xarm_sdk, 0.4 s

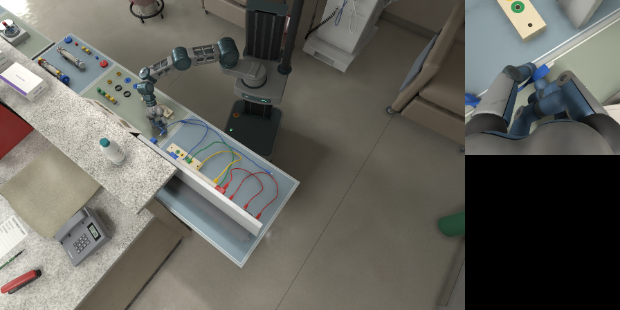R 502 -459 827, 50 35 -79, -2 -91 -42, 4, tips 0 -27 165, -17 0 124, 0 -5 144, 23 0 95. Base. Camera 1149 228 2247, -39 -14 -91, -29 96 -3
arm.set_servo_cartesian([501.8, -459.5, 826.9, -152.4, -26.4, -14.4])
arm.set_gripper_position(20)
arm.move_thumb(0.0, -27.4, 165.3)
arm.move_index(-16.6, 0.0, 124.0)
arm.move_middle(0.0, -4.7, 143.5)
arm.move_ring(22.7, 0.0, 95.3)
base.move(0.0, 0.0, 0.0)

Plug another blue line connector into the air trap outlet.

arm.set_servo_cartesian([548.6, -409.9, 873.4, -161.6, -29.0, -17.5])
arm.set_gripper_position(0)
arm.move_thumb(0.0, -11.9, 160.4)
arm.move_index(-20.2, 0.0, 120.5)
arm.move_middle(0.0, -19.1, 130.0)
arm.move_ring(23.4, 0.0, 98.9)
base.move(0.3, 0.0, 0.0)
